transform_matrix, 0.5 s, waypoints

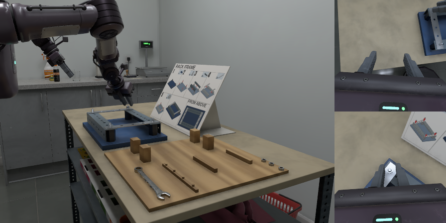R 563 193 96, 50 45 -74, 67 -74 0, 24. L 358 433 217, 56 -11 -82, -20 -98 0, 60. Base. Camera 169 -979 309, 44 87 -20, 89 -45 -1
right matrix: 0.549 0.671 0.499 0.563 0.494 -0.742 0.454 0.193 0.675 -0.003 -0.738 0.096; gripper: 0.024
left matrix: 0.804 -0.198 0.560 0.358 -0.162 -0.980 -0.113 0.433 0.572 0.000 -0.820 0.217; gripper: 0.060
base: 0.000 0.000 0.000

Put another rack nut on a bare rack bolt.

right matrix: 0.600 0.585 0.545 0.588 0.432 -0.811 0.394 0.097 0.673 -0.001 -0.740 0.124
left matrix: 0.804 -0.197 0.561 0.358 -0.162 -0.980 -0.113 0.433 0.572 0.000 -0.820 0.218
